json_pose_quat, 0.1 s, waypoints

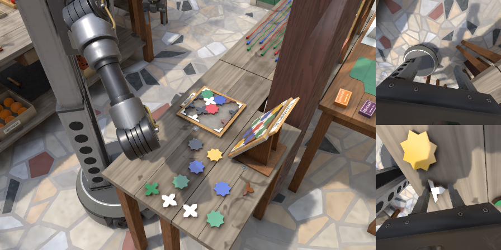R 137 -323 820, 0 0 -100, 57 -82 0, 45. L 319 379 984, 0 0 -100, 95 -30 0, 80. Base. Camera 192 -1136 1879, 13 65 -75, 98 -19 0
{"right": {"position": [0.137, -0.323, 0.820], "rotation": [0.002, -0.954, -0.301, 0.001], "gripper": 0.045}, "left": {"position": [0.319, 0.379, 0.984], "rotation": [0.001, 0.807, 0.591, -0.003], "gripper": 0.080}, "base": [0.000, 0.000, 0.000]}

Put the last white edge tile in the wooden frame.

{"right": {"position": [0.136, -0.322, 0.819], "rotation": [0.002, -0.954, -0.301, 0.002]}, "left": {"position": [0.319, 0.379, 0.983], "rotation": [0.000, 0.809, 0.587, 0.002]}}
